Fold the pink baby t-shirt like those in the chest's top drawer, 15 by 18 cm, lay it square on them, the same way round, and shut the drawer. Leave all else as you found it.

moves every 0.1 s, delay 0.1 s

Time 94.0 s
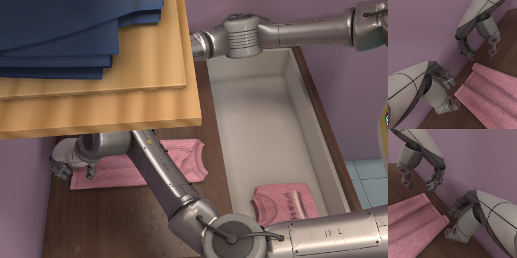C550 R429725439500600496410498457036t514525634i525577635m507577635r489577632e534685484 L433725406500600503595501468036t514476634i525423635m507423635r489423632e521674332

R501504497 L500504502
R502508495 L499508504
R502511494501500500500 L499510505
R502511494 L499510505
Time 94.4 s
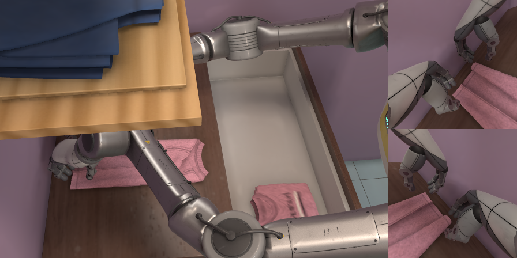C550 R429728438500600496410498457036t514525634i525577635m507577635r489577632e534686483 L432728407500600503595501468036t514476634i525423635m507423635r489423632e521675334

R501510493 L499510505
R501510493 L499510505
R502508496 L499508502
R502506499 L501506501
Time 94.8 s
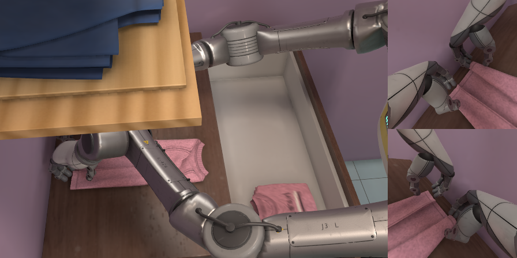C550 R429733435500600496410498457036t514525634i525577635m507577635r489577632e534688480 L431733409500600503595501468036t514476634i525423635m507423635r489423632e521677338

R502504499 L502505500
R502505499 L502505499
R502505499 L502505498
R502505499 L502505499
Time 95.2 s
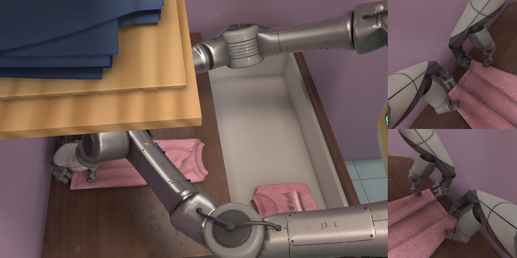C550 R429735435500600496410498457036t514525634i525577635m507577635r489577632e535689479 L431735409500600503595501468036t514476634i525423635m507423635r489423632e522679339

hold
R502500500
L502499499
hold
hold
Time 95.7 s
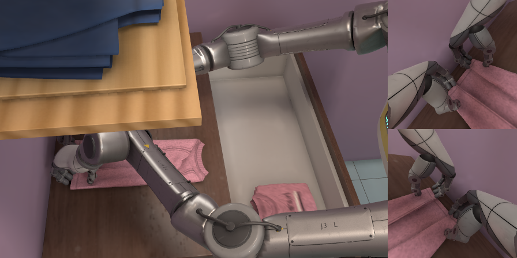C550 R429737435500600496410498457036t514525634i525577635m507577635r489577632e535690479 L431737409500600503595501468036t514476634i525423635m507423635r489423632e522679340

hold
L502498499
R502498499 L503497499
hold
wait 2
